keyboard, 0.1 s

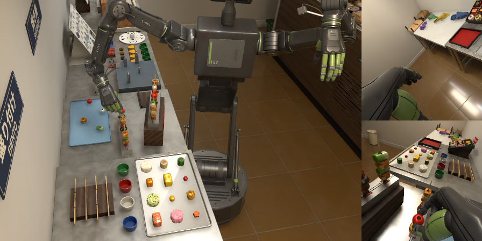R -248 1011 1321, 41 91 10, 22 0 -97, 10, tips 16 29 124, 15 63 126, 6 44 69, -10 41 61, -22 40 55. L 503 608 1060, 0 100 0, 5 0 100, 96, tips 15 12 123, 21 -106 124, 4 -106 125, -13 -107 122, -28 -104 102. Base. Camera 1161, 2 63 78, 100 -3 0

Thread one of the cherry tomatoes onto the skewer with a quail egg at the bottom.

R> f9 x10
